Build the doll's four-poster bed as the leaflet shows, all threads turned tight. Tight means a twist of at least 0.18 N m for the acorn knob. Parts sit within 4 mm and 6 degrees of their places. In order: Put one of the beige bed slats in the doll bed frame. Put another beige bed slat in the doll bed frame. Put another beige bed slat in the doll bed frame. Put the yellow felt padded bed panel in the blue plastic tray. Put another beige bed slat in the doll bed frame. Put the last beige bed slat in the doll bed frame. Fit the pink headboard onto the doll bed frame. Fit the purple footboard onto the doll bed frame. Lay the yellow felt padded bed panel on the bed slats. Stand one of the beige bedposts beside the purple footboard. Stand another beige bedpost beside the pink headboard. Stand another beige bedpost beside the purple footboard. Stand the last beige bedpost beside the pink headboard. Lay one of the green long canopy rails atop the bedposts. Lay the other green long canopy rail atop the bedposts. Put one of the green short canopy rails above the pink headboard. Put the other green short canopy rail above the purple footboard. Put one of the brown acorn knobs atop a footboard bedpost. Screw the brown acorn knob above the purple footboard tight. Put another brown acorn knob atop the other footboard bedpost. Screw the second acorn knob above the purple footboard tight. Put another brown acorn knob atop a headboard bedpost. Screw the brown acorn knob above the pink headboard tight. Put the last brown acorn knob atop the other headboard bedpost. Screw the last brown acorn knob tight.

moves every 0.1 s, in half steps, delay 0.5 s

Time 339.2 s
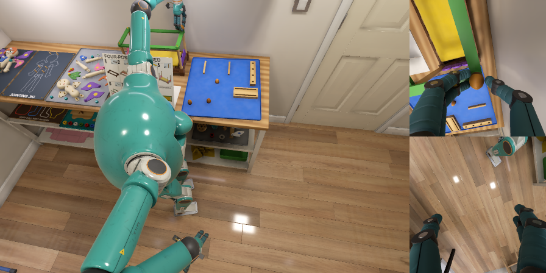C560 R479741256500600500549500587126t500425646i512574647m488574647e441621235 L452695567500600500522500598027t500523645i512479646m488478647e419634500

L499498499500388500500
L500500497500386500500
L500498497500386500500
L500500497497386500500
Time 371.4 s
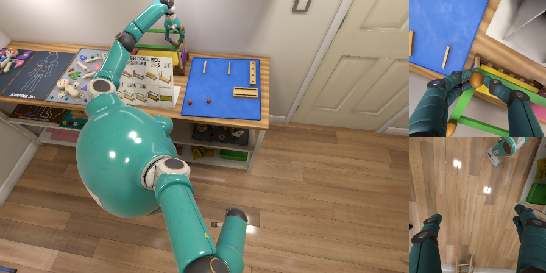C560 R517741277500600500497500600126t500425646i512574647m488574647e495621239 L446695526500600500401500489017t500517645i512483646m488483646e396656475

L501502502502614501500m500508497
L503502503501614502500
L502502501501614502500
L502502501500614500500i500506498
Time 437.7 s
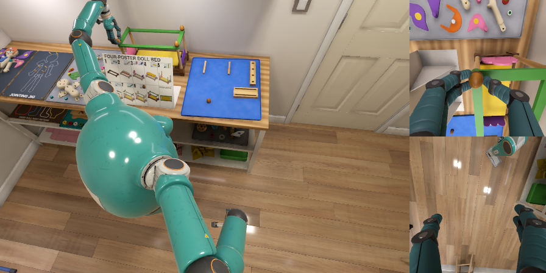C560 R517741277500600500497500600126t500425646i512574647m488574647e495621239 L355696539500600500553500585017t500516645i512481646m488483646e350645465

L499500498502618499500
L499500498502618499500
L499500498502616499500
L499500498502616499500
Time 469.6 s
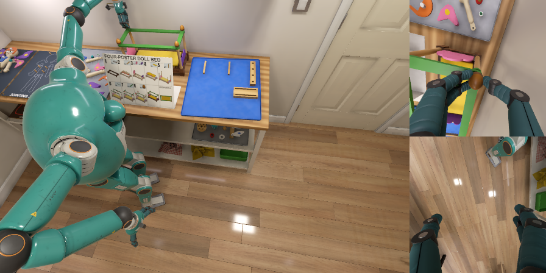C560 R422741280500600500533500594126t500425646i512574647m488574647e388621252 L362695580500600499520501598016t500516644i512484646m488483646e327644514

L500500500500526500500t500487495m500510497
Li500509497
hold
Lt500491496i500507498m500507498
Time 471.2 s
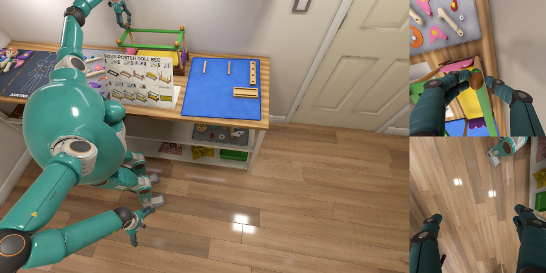C560 R422741280500600500533500595126t500425646i512574647m488574647e388621252 L362695580500600500521500598027t500522645i512479646m488478646e327644514

L499500498500382500500
L499498498500380500500
L500500497497380500500
L500500497497380500500
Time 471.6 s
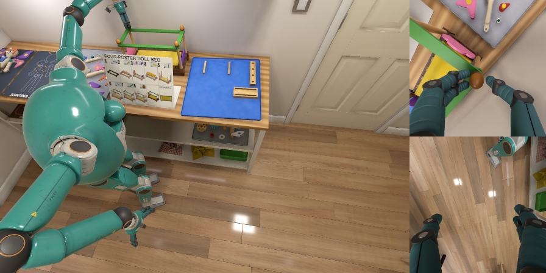C560 R422741280500600500533500595126t500425646i512574647m488574647e388621252 L361695580500600500429500570029t500524645i512478646m488477646e326643514

L502500499498380501500
L502500499498388501500
L502500499500430500500
L500500500500474500500
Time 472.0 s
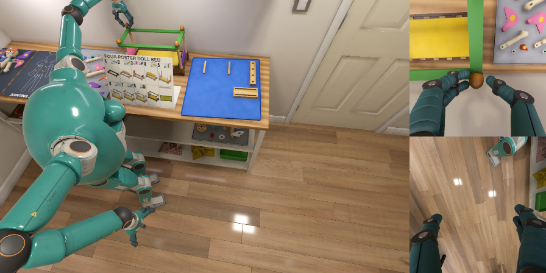C560 R422741280500600500533500595126t500425646i512574647m488574647e388621252 L361695579500600500400500500029t500524645i512478646m488477646e326642514

hold
hold
L500500500500502500500t500496500i500503500m500503500
L500500500500504500500t500495500i500504500m500504500
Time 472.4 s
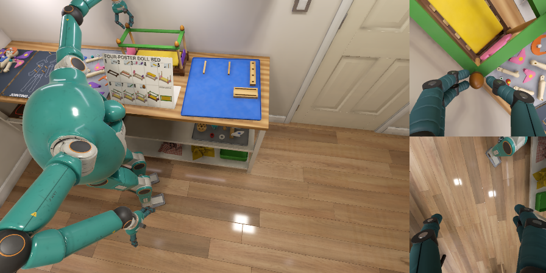C560 R422741280500600500533500595126t500425646i512574647m488574647e388621252 L361695579500600500426500432029t500524645i512478646m488477646e326642514

L500500500500508500500t500495500
L498500501500520500500t500496500i500504500m500504500
L498500501502558499500t500495498i500503499
L498500501502598499500t500484493i500512496m500511496
L498500501502616499500t500474487i500520492m500518493
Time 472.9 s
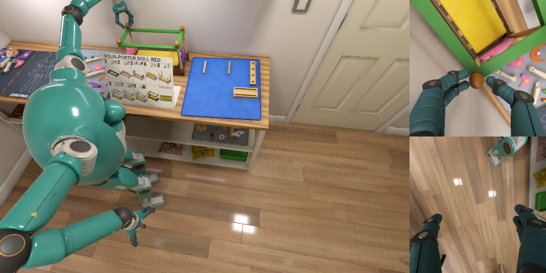C560 R422741280500600500533500595126t500425646i512574647m488574647e388621252 L361695579500600500427500432025t500521645i512479646m488479646e326642514

L500498503502618499500t500476488
L500498503503618500500t500478489m500517493
L500498503503620500500t500480490i500518493
L501496504500620500500t500481492i500517494m500515495
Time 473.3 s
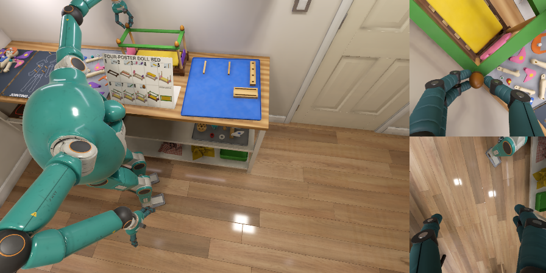C560 R422741280500600500533500595126t500425646i512574647m488574647e388621252 L361695579500600500410500457019t500518645i512481646m488482646e325642514

L501498504500618500500t500482492i500516494
L501498502503618500500t500483492m500514494
L501498502503620500500t500484493i500515495m500514495
L501498502502620499500t500485493i500514495m500512495
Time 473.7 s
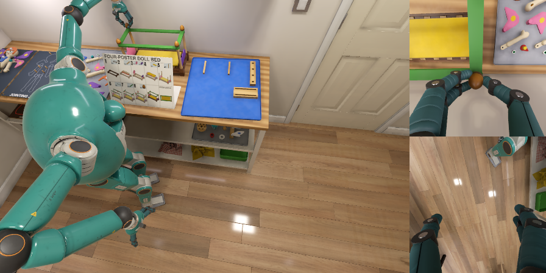C560 R422741280500600500533500595126t500425646i512574647m488574647e388621252 L361696580500600500410500543015t500515644i512483646m488483646e326643514

L501498502502620499500t500486494i500513496m500512496
L502498499502620499500i500512496m500511496
L502498499502618499500t500487495
L500498500502618499500
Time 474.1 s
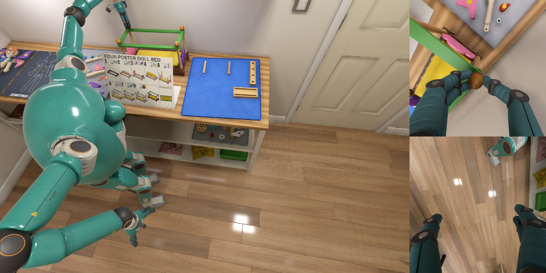C560 R422741280500600500533500595126t500425646i512574647m488574647e388621252 L361696580500600500476500597015t500515644i512483646m488483646e327644514

L500498500502612499500t500488495i500511496m500510496
L500500500502570499500i500510497m500509497
L500500500502526499500t500489495i500509497
Lm500508497
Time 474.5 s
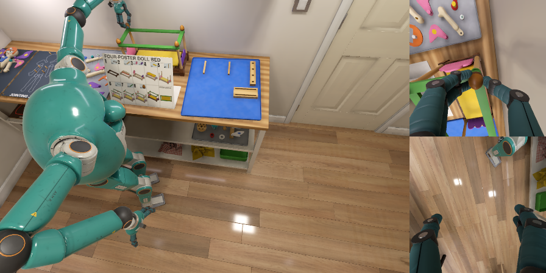C560 R422741280500600500533500595126t500425646i512574647m488574647e388621252 L362696580500600499569500573016t500516645i512483646m488483646e328645515

hold
L498498501500498500500t500491497i500507498m500506498
L498498501500494500500t500497499i500502499m500502499
L498498501500482500500t500501500i500499500m500499500
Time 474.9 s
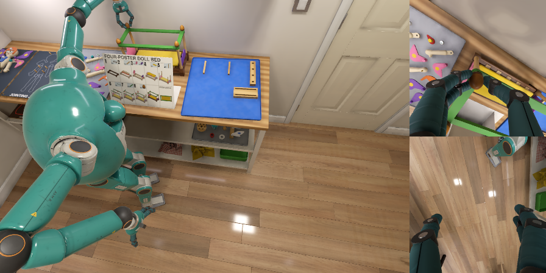C560 R422741280500600500533500595126t500425646i512574647m488574647e388621252 L362696580500600499596500528016t500516645i512483646m488483646e327645514

L498498501500442500500t500502500i500498500m500498500
L497500502500402500500t500503500i500497500m500497500
L498500501500386500500t500503500i500496500m500497500
L499500498497382500500i500497500
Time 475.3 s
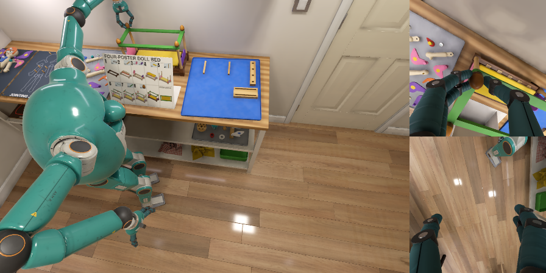C560 R422741280500600500533500595126t500425646i512574647m488574647e388621252 L362696580500600500595500530018t500517645i512483646m488483646e327645514

L499500498497380500500i500499500m500498500
L497502500498380501500t500502500m500499500
L497500500498380501500i500499500
L499500498498380501500t500502500
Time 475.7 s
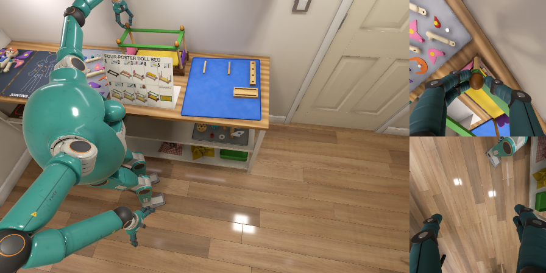C560 R422741280500600500533500595126t500425646i512574647m488574647e388621252 L362695580500600500562500579024t500521645i512480646m488479646e327644514

L499500498500380500500i500499501
L499500498500380500500
L499498498498380501500m500499501
L500500497497380500500
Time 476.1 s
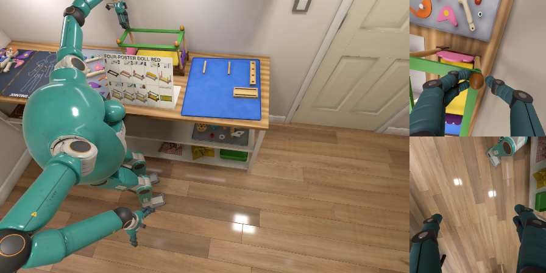C560 R422741280500600500533500595126t500425646i512574647m488574647e388621252 L361695580500600500477500597027t500523646i512479646m488478646e327644514

L500500497497380500500
L500500497498380501500
L503500498500380500500
L502500499500388500500
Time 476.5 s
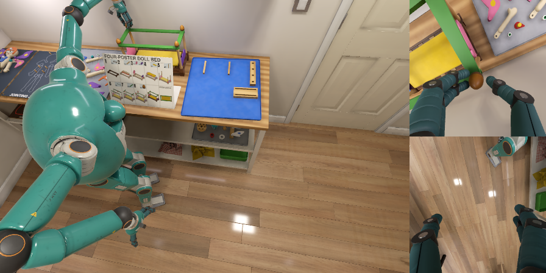C560 R422741280500600500533500595126t500425646i512574647m488574647e388621252 L361695580500600500410500543029t500524646i512477647m488478646e326643514

L500500500500430500500
hold
L500500500500496500500
hold
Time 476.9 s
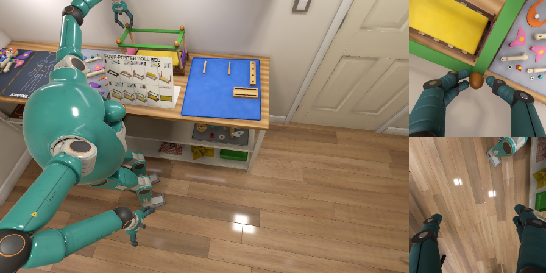C560 R422741280500600500533500595126t500425646i512574647m488574647e388621252 L361695579500600500410500457030t500524646i512477647m488477647e326642514

hold
L500498500500502500500t500496500i500505500m500505500
L498500501500504500500t500495500i500506500m500506500
L498500501500508500500t500495500m500506500
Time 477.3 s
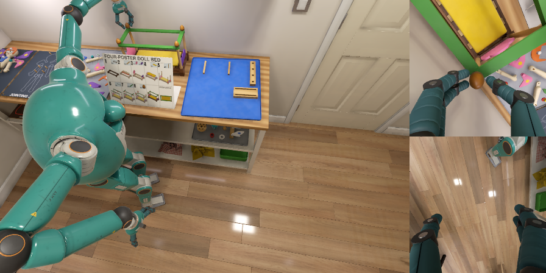C560 R422741280500600500533500595126t500425646i512574647m488574647e388621252 L361695579500600500428500431030t500524646i512477647m488477647e326642514

L497500500500520500500t500497499i500503499m500504499
L497500500500558500500t500490496i500508497m500508497
L497500502500598500500t500485494i500512495m500512495
L497500502500616500500t500487495i500513495m500511496
L498500501502618499500t500486494i500515494m500512495
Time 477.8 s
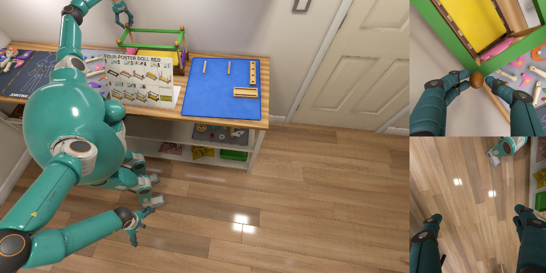C560 R422741280500600500533500595126t500425646i512574647m488574647e388621252 L361695579500600500426500432022t500520646i512481647m488481647e326642514

L498500501502618499500t500486494i500516494
L498498501503620500500e503494500
L500498503503620500500
L498498504500618500500
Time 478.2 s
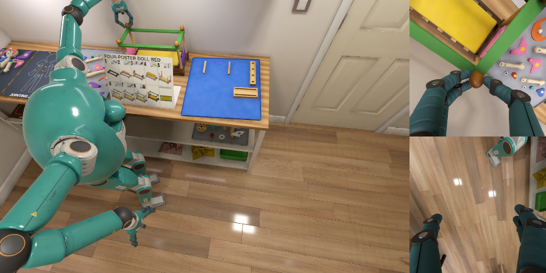C560 R422741280500600500533500595126t500425646i512574647m488574647e388621252 L361695580500600500401500489017t500517644i512482647m488483646e326643514

L498498504500618500500
L500500503503620500500
L500498503504620499500t500485493i500516494m500513495
L500498503502618499500
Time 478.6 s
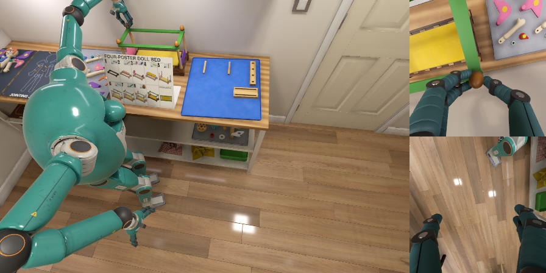C560 R422742280499600500533501594126t500425646i512574647m488574647e388621253 L361696580500600500429500570017t500517644i512482646m488484646e327643514

L500500503502618499500
L501500502502620499500
L500498500503620500500
L501500502502610499500
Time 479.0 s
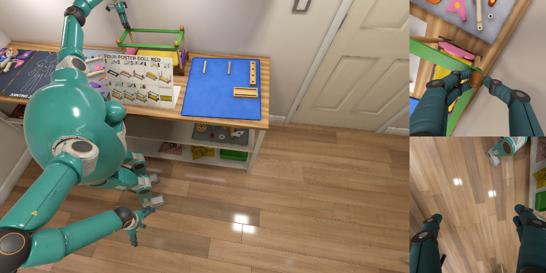C560 R422741280500600500533500595126t500425646i512574647m488574647e388621253 L362696580500600500498500600017t500517644i512482646m488484646e327644514

L501500502502570499500
L501498502502526499500
Lt500483493i500517494
hold
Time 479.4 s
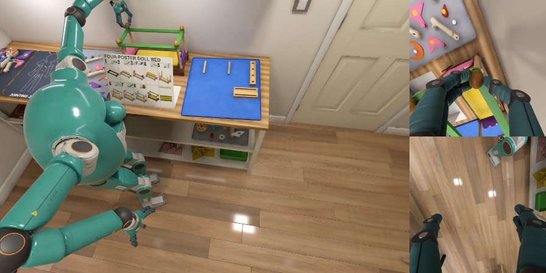C560 R422741280500600500533500595126t500425646i512574647m488574647e388621253 L362696580500600499576501564017t500517644i512482646m488484646e328644514

Lt500487495i500513496m500510497
L500500503502494499500t500496498i500504499m500503499
L498500501502482499500t500501500i500499500m500499500
L498500501500442500500t500502500i500498500m500498500
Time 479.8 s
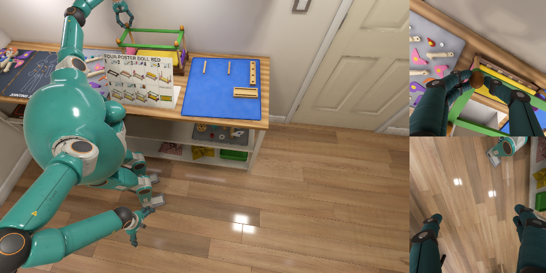C560 R422741280500600500533500595126t500425646i512574647m488574647e388621253 L362696580500600500596500527017t500517644i512482646m488484646e328644514

L498500501497402500500t500503500i500496500m500497500
L498500501497384500500m500497500
L498500501500380500500
L497500500500380500500i500499500
L497498500498380501500t500501500m500498500
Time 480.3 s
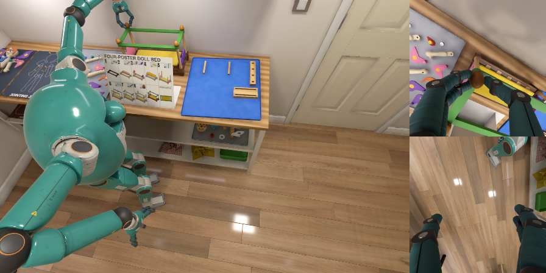C560 R422741280500600500533500595126t500425646i512574647m488574647e388621253 L362696580500600500593500538020t500519645i512481646m488483646e327644514

L499500498498380501500
L499502498498380501500t500501500i500499500
L497500500500380500500t500501500m500499500
L499500498499382498500t500502500m500499500
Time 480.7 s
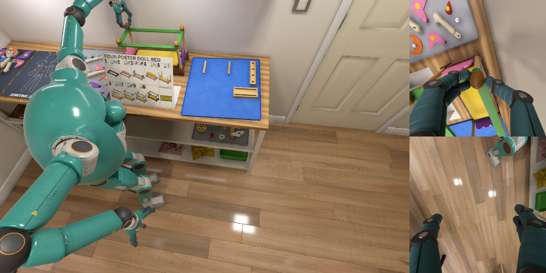C560 R422741280500600500533500595126t500425646i512574647m488574647e388621253 L361696580500600500532500595025t500521645i512478646m488480646e327643514

L500500497497382500500
L500500497498380501500
L500500497498380501500t500501501
L500498497500380500500
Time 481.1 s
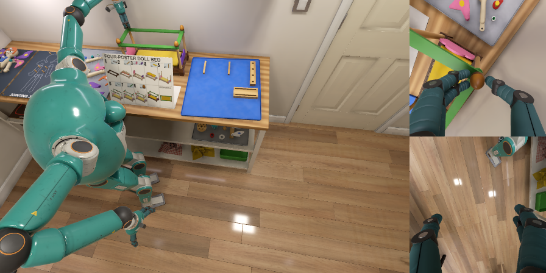C560 R422741280500600500533500595126t500425646i512574647m488574647e388621253 L361696580500600500446500584027t500522645i512478646m488478646e327643514

L502498499500380500500
L502500499498388501500
L502502499497430500500
L500500500500474500500
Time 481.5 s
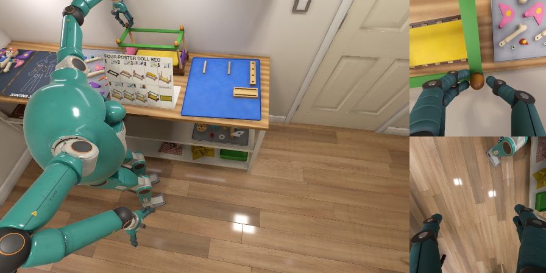C560 R422741280500600500533500595126t500425646i512574647m488574647e388621253 L361696580500600500401500511029t500524645i512477646m488478646e326642514

hold
hold
L500500500500502500500t500495500i500504500m500504500
L498500501500504500500i500505500
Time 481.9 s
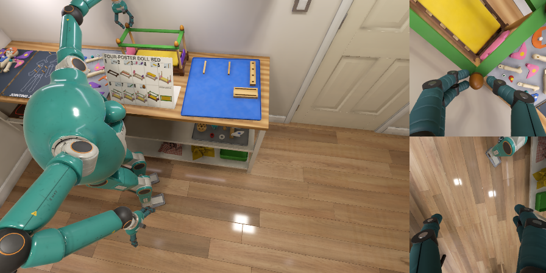C560 R422741280500600500533500595126t500425646i512574647m488574647e388621253 L361695579500600500424500435030t500525646i512477646m488478646e326642514

L497500502499508498500t500494500m500504500
L497500502499520498500t500499500i500499500m500501500
L498500501502558499500t500493497i500505498m500505498
L498500501503598500500t500485493i500512496m500512496
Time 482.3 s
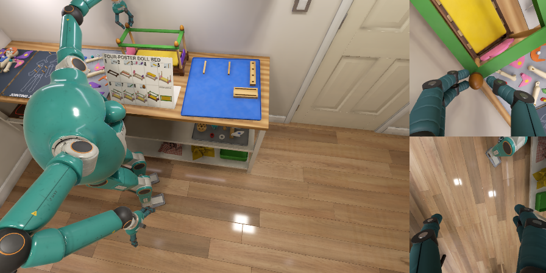C560 R422741280500600500533500595126t500425646i512574647m488574647e388621253 L361695579500600500428500431029t500524646i512478646m488478646e326642514

L498500504503616500500t500477489i500518493m500518493
L498500504500618500500t500476488i500520492m500519492
L500500503500618500500
L500500503502620499500t500478489m500518493
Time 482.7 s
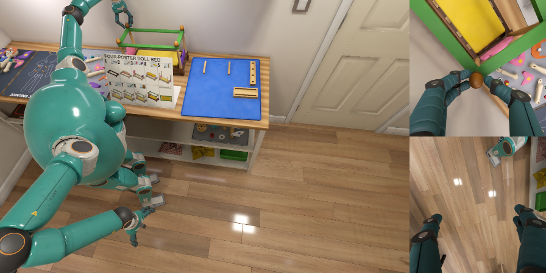C560 R422741280500600500533500595126t500425646i512574647m488574647e388621253 L361695580501600500414500448021t500519645i512480646m488480646e326642514

L500498503502620499500t500484494i500516495m500513496
L500498503503618500500t500485494i500515495m500512496
L501500502503618500500t500483493i500517494m500515495
L501500502503620500500t500481491i500518493m500516494
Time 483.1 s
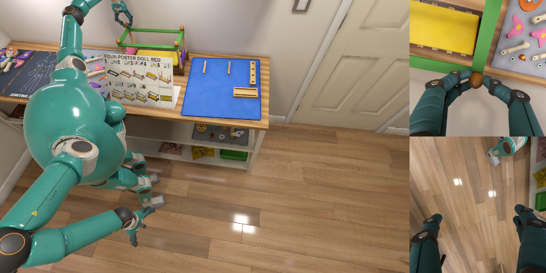C560 R422741280500600500533500595126t500425646i512574647m488574647e388621253 L360696580500600500405500532016t500516644i512481646m488483645e327643514

L501500502503620500500t500480490i500519493m500517493
L500500503502620499500t500481491i500518494m500516494
L498500501500620500500t500482492i500517494m500515494
L500500500503618500500
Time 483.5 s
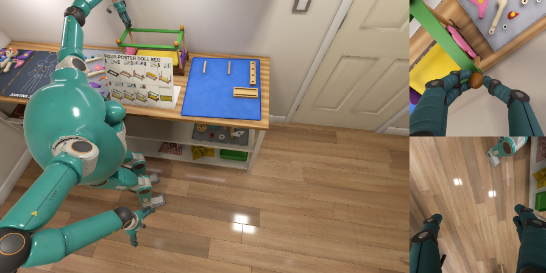C560 R422741280500600500533500595126t500425646i512574647m488574647e388621253 L361696581501600500455500589017t500516644i512481646m488482646e327644514

L500500500503618500500t500483493i500515495m500514495
L498500501502612499500
L498500501502570499500t500483493m500512496
L500500503500526500500t500484493i500513495
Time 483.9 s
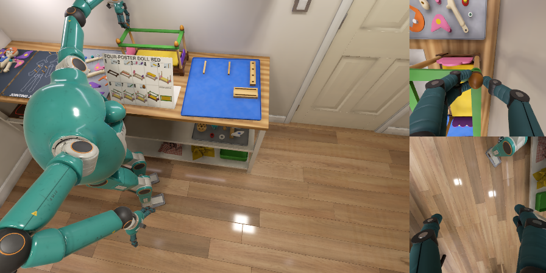C560 R422741280500600500533500595126t500425646i512574647m488574647e388621253 L362696581501600499542500591016t500516644i512482646m488483646e328645515

L500500503500504500500t500485493i500513496m500510496
Lt500486494i500512496
L498500501
Li500511496m500509497
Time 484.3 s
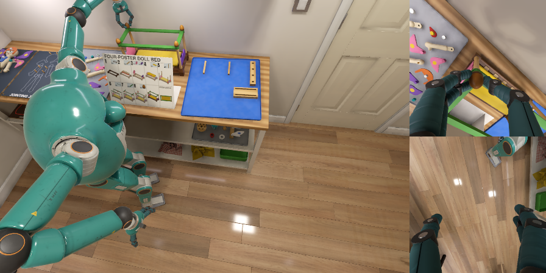C560 R422741280500600500533500595126t500425646i512574647m488574647e388621253 L362696580500600500595500532017t500517645i512482646m488484646e328645514

Lt500489496i500509498m500507498
L498500501500494500500t500496499i500503499m500502499
L498500501500482500500t500501500i500499500m500499500
L497502502500442500500t500502500i500498500m500498500
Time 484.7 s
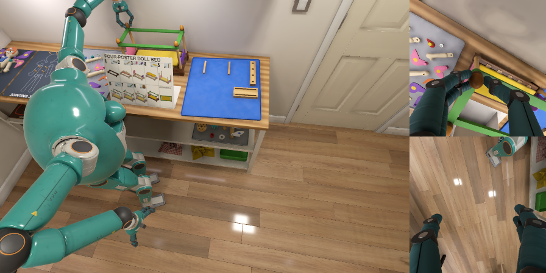C560 R422741280500600500533500595126t500425646i512574647m488574647e388621253 L362696581500600500596500527017t500517645i512482646m488483646e328645515

L497502502500402500500t500503500i500496500m500497500
L497500500498384501500t500503500m500497500
L497500500498380501500i500498500
L498500501500380500500
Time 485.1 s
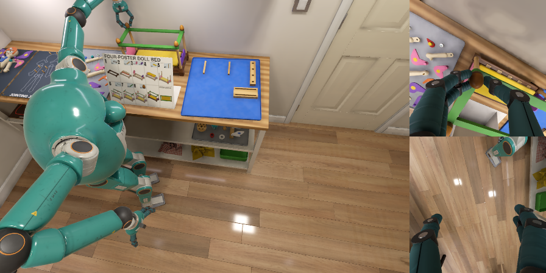C560 R422741280500600500533500595126t500425646i512574647m488574647e388621253 L362696581500600500595500530018t500518645i512482646m488483646e328645515

L500500500500380500500t500501500
L499500498497380500500t500502500i500499500m500499500
L499500498497380500500
L499500498498380501500
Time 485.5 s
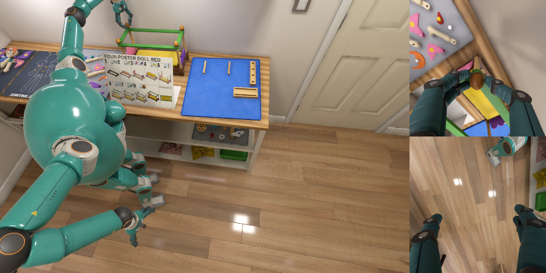C560 R422741280500600500533500595126t500425646i512574647m488574647e388621253 L361696581500600500543500590026t500522646i512478646m488479646e328645514

L499500498500380500500m500499500
L499498498500380500500
L498498497498380501500
L502500496497380500500
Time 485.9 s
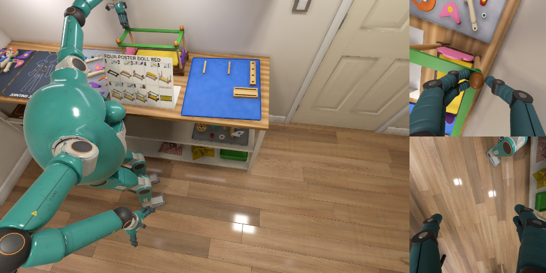C560 R422741280500600500533500595126t500425646i512574647m488574647e388621253 L361696581500600500466501594028t500523646i512478646m488478646e328644514

L502500496497382500500
L502500499498382501500
L500500500498388501500
L500502500500428500500
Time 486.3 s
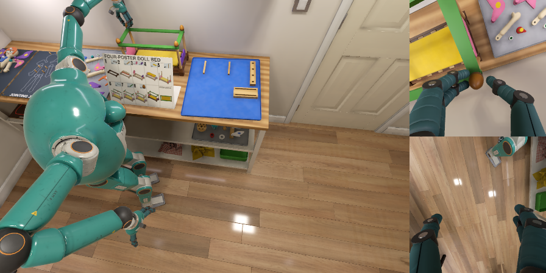C560 R422741280500600500533500595126t500425646i512574647m488574647e388621253 L360695580500600500405500533030t500524646i512477646m488477646e327643514

hold
hold
L500498500500500500500
hold
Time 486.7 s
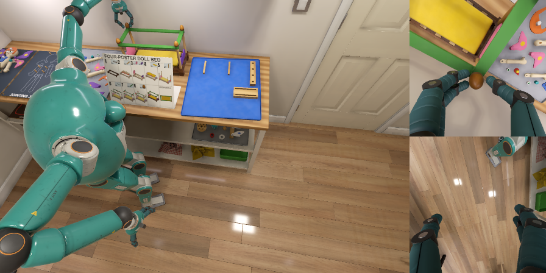C560 R422741280500600500533500595126t500425646i512574647m488574647e388621253 L361695580500600500415500448030t500524646i512477646m488477646e327643514

L500500500t500495500i500503500m500504500
L500500500500502500500i500504500
L498500501500504500500t500494500m500505500
L498500501500508500500i500504500m500504500
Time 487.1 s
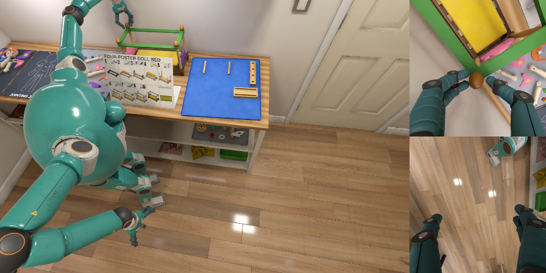C560 R422741280500600500533500595126t500425646i512574647m488574647e388621253 L361696580500600500428500431030t500524646i512477646m488477646e326643514

L498500501500520500500t500496498i500502499m500502499
L498500501500558500500t500488495i500509497m500509497
L498502501500596500500t500480490i500515494m500515494
L500500503502614499500t500480491i500516494
